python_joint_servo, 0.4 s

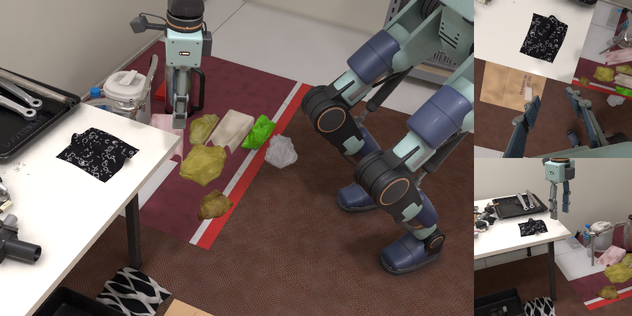R joints -7 65 -10 83 14 31 6, 597 -2 575, 4 -3 -100, -25 -97 2, 63. Torso joints 236. Camera 857 842 1205, -33 -69 -65, -93 36 8
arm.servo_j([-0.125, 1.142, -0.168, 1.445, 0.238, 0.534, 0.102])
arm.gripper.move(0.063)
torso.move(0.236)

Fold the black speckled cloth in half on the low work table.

arm.servo_j([-0.079, 1.415, -0.310, 0.996, 0.324, 0.660, 0.414])
arm.gripper.move(0.040)
